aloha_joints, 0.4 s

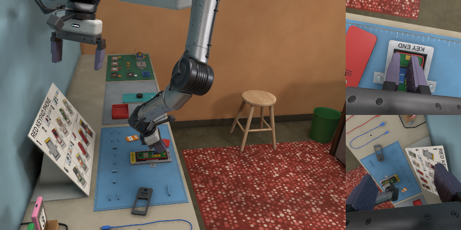R joints 73 -11 -74 70 -125 100 41, 527 168 517, 20 -3 -98, 52 -84 13, 94. L joints 35 17 -117 77 59 -66 -144, 154 131 43, -41 26 -88, 69 72 -11, 15. Torso joints 679. Base. Camera 981 804 771, -71 -53 -48, -61 80 2
[0.603, 0.302, -2.038, 1.339, 1.036, -1.154, -2.510, 0.15, 1.266, -0.197, -1.287, 1.213, -2.181, 1.751, 0.719, 1.00, 0.679, 0.000, 0.000, 0.000]

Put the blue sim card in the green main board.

[0.596, 0.293, -2.036, 1.315, 1.045, -1.153, -2.522, 0.14, 1.266, -0.197, -1.287, 1.213, -2.181, 1.751, 0.719, 1.00, 0.679, 0.000, 0.000, 0.000]
